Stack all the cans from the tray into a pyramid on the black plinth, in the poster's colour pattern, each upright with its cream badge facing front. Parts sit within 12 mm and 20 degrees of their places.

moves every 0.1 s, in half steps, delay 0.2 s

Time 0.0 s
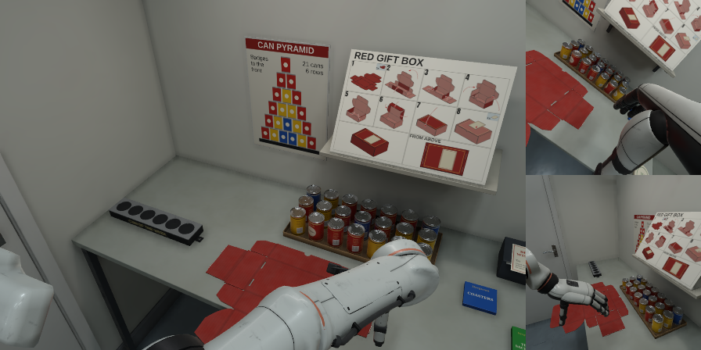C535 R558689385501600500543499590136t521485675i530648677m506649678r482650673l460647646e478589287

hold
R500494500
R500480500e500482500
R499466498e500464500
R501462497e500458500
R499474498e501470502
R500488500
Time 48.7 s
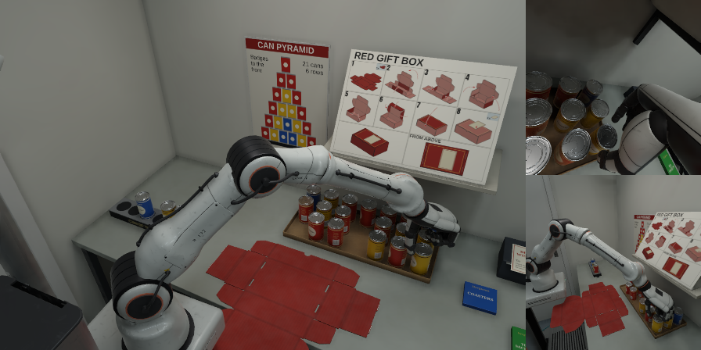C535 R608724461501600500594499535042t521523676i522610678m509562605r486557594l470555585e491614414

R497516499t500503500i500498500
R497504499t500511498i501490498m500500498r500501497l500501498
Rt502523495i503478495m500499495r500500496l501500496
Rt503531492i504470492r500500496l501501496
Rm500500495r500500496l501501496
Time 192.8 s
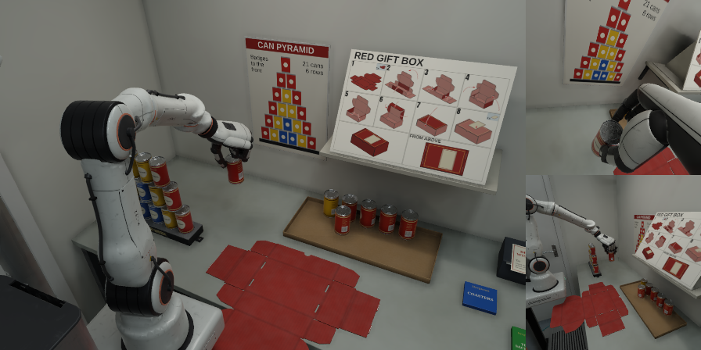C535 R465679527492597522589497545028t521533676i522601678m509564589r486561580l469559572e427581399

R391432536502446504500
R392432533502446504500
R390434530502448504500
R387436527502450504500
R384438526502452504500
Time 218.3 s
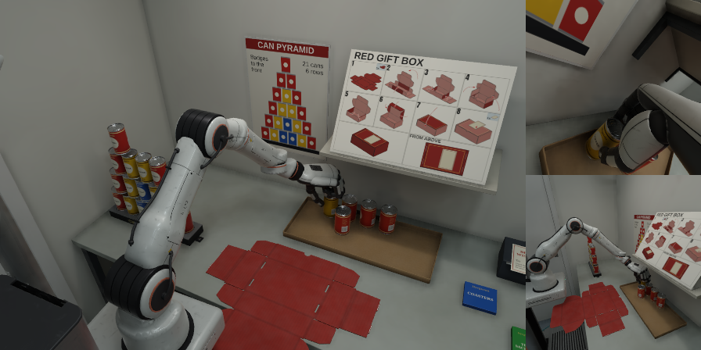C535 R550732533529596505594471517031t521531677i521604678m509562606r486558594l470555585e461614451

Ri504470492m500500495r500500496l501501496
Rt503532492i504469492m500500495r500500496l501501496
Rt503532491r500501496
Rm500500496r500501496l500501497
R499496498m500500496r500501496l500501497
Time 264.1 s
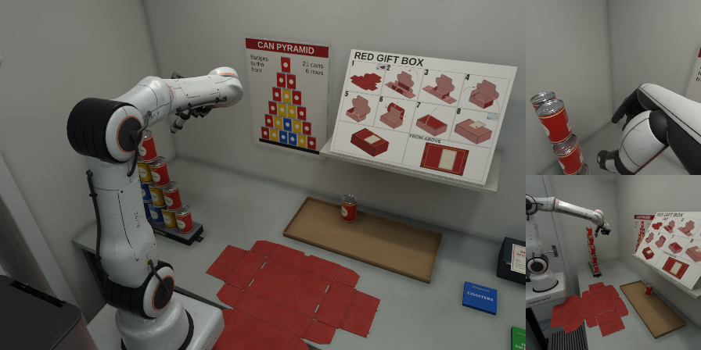C535 R431646533439577515503483598041t521523676i521609679m509562605r486556593l470555585e430582400

R607566474501526488500
R605568468501528488500t500499500i500502499
R603570465500528487500t500498500
R602570459500526487500
R599568453498526487500
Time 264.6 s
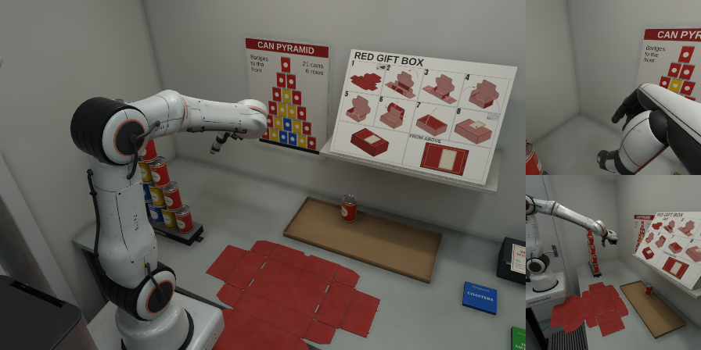C535 R461664528451582531525479594042t521523676i521610678m509562605r486556594l470555585e432582399

R598568449498526487500
R594568447498526487500
R593570443498526487500
R591570439498526490500
R589570436498524490500
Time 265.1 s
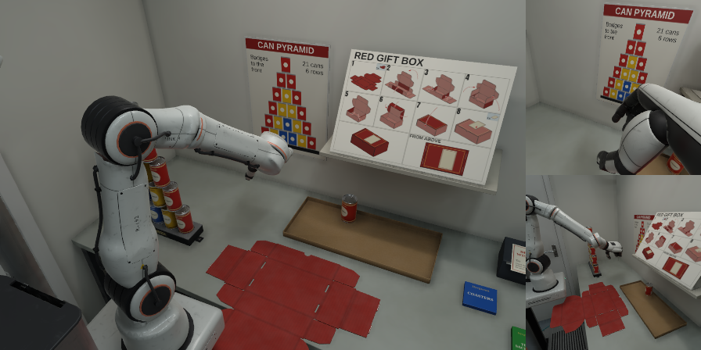C535 R489683516468586541545476586044t521521676i521611678m509562605r486556594l470555585e436582400

R588568434497524488500
R587566432495524489500
R579562438496522491500
R578558450496520491500
R582552481496518491500
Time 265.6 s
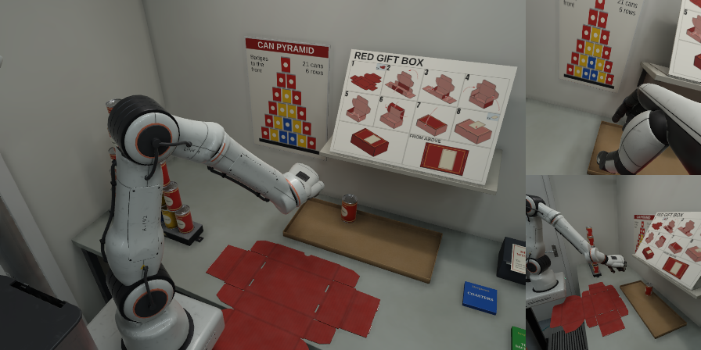C535 R514702498484588544560473575044t521521676i521611678m509562605r486556594l470555585e445584403

R592546512497516493500
R599540542497514493500
R603534564497512495500
R597526578497510495500
R593522584499510494500
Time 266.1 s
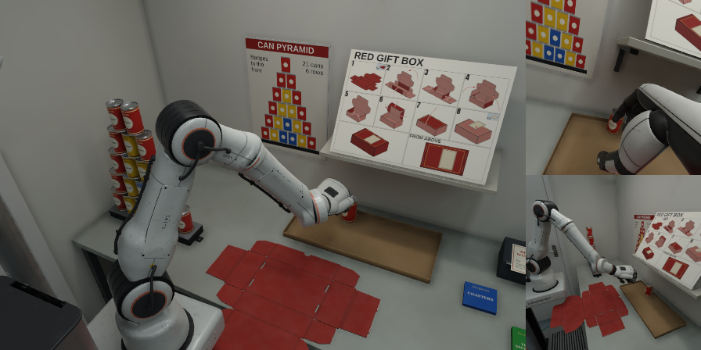C535 R537714498494590544568472567044t521521676i521611678m509562605r486556594l470555585e462591411

R581514579499508494500
R566510569
R546502551502504495500
R526498532
R509494515
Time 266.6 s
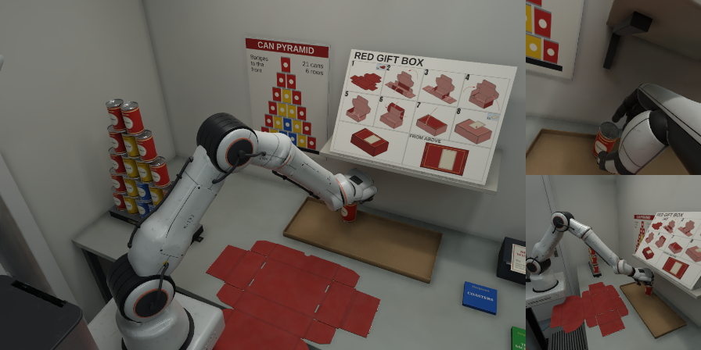C535 R562721520498591542572472564044t521521676i521611678m509562605r486556594l470555585e477605424

hold
R499496503
hold
hold
hold
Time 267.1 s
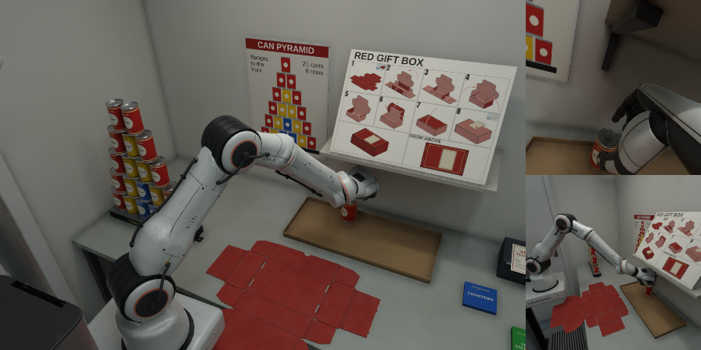C535 R564721523500590543572471563044t521521676i521611678m509562605r486556594l470555585e479608427

R496496500
hold
hold
hold
R501506502
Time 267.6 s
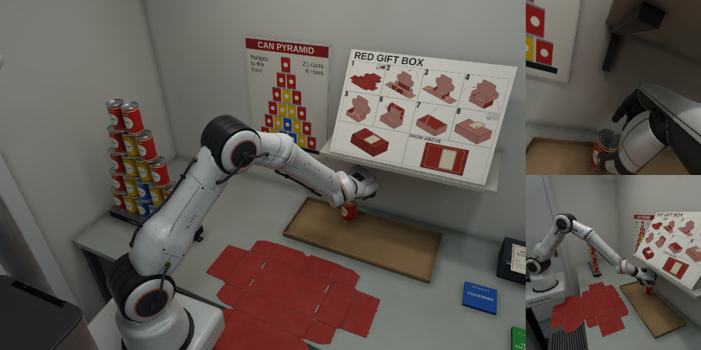C535 R564721523500590543572471563044t521521676i521611678m509562605r486556594l470555585e479608427

R504512505
R506516504499500498500
R505518502
R500522500
R499524498t500504500i500498500
R497530499t500510500i500492500
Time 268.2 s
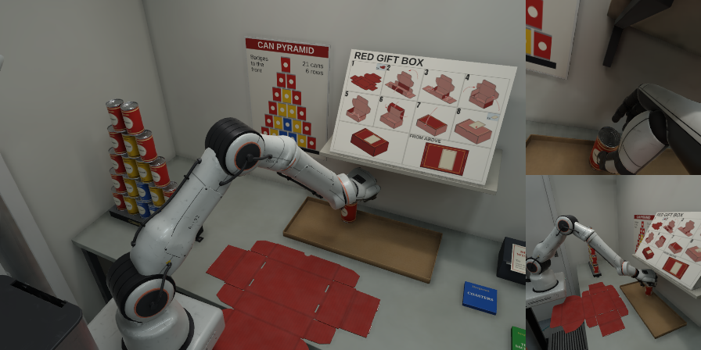C535 R565724524500591542572471563044t521521676i521611678m509562605r486556594l470555585e481611428

R499528498t500513500i500488500
R499516498i500489500
R499504498t501506499i501494499m500500499r500501499l500500499
Rt501517496i503482496m500500496r500501496l500500496
Rt502529492i504471492m500500495r500500496l501500496
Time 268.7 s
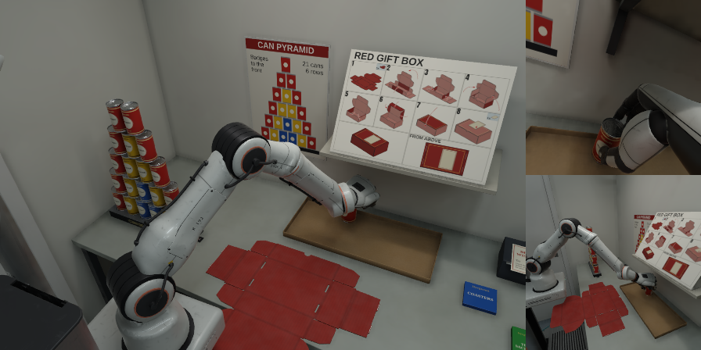C535 R565732524500591542572470563031t521531677i521604678m509562605r486556594l470555585e483614430

Rt502530492i504471492m500500495r500500496l501501496
Rt502531492i504469492m500500495r500500496l501501496
Rm500500496r500500496
Rm500500496r499501496l500501497
R497496499m500500496r499501496l500501497
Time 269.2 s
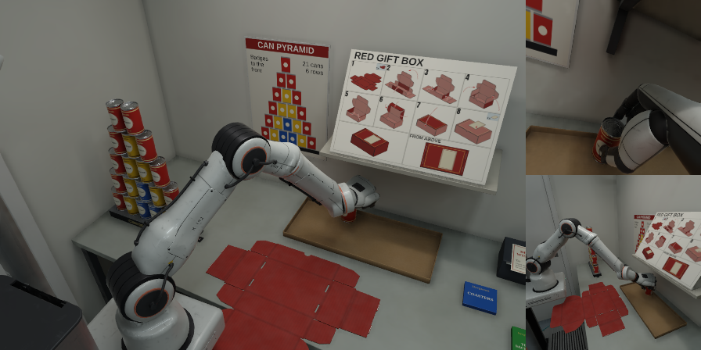C535 R565732524500591542572471563028t522532676i522602677m509562598r486557588l470556580e483614430

R494484501
R485470501502498499500m500500496r500501496l500501497
R465452497502496499500
R443444487500494500500t504532491m500501497r500502498l500501498
R423458481500490500500
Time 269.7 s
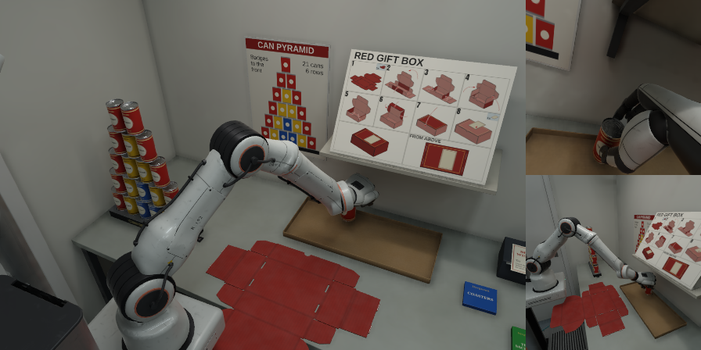C535 R564729524500590543572470563028t521532676i522601678m509562592r486558582l469558575e482612429

R406480478500486500500m500502499r499502499l500501499
R389492475501484502500
R378486476501484502500
R375470479499484503500
R377452487499482503500
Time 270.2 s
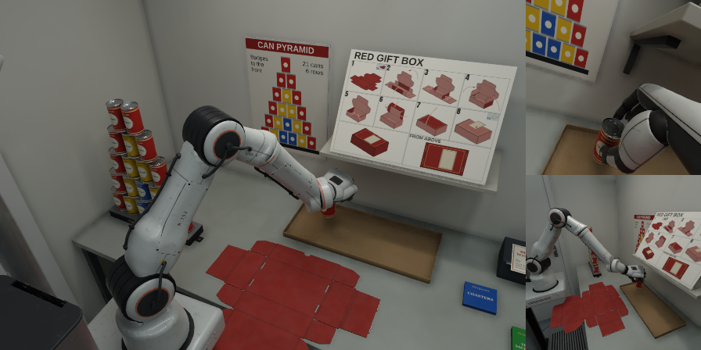C535 R542721519498590543565469569029t521532676i522601678m509564589r485560580l469559573e470600423

R387436494500482504500
R391424498500482504500
R401414505499484503500
R405408509499484503500
R408404512499484503500
